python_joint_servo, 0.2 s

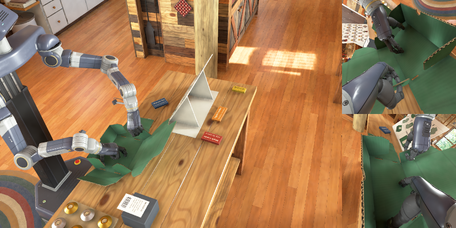R joints 16 33 -37 78 40 -71 -33, 546 -52 15, 3 2 -100, 60 80 3, 96, tips 15 -11 122, 24 106 124, 7 106 126, -10 40 66, -22 39 59. L joints 30 69 -81 66 75 -61 -55, 611 122 59, 28 26 -92, -17 96 21, 0, tips 17 -36 107, 19 -51 108, 6 -45 62, -10 -43 56, -22 -42 51. Torso joints 564. Base. Camera 1315 -792 1169, -36 66 -66, 91 41 -9
right.servo_j([0.287, 0.576, -0.646, 1.364, 0.695, -1.245, -0.579])
right.gripper.move(0.096)
right.move_thumb(0.015, -0.011, 0.122)
right.move_index(0.024, 0.106, 0.124)
right.move_middle(0.007, 0.106, 0.126)
right.move_ring(-0.010, 0.040, 0.066)
right.move_little(-0.022, 0.039, 0.059)
left.servo_j([0.521, 1.202, -1.410, 1.157, 1.308, -1.058, -0.966])
left.gripper.move(0.000)
left.move_thumb(0.017, -0.036, 0.107)
left.move_index(0.019, -0.051, 0.108)
left.move_middle(0.006, -0.045, 0.062)
left.move_ring(-0.010, -0.043, 0.056)
left.move_little(-0.022, -0.042, 0.051)
torso.move(0.564)
base.move(0.000, 0.000, 0.000)

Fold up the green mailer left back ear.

right.servo_j([0.272, 0.585, -0.653, 1.316, 0.669, -1.250, -0.551])
right.gripper.move(0.086)
right.move_thumb(0.018, -0.008, 0.123)
right.move_middle(0.000, 0.099, 0.128)
right.move_ring(-0.010, 0.040, 0.067)
right.move_little(-0.021, 0.039, 0.060)
left.servo_j([0.518, 1.201, -1.413, 1.151, 1.309, -1.063, -0.964])
left.move_thumb(0.020, -0.050, 0.099)
left.move_index(0.022, -0.039, 0.099)
torso.move(0.563)
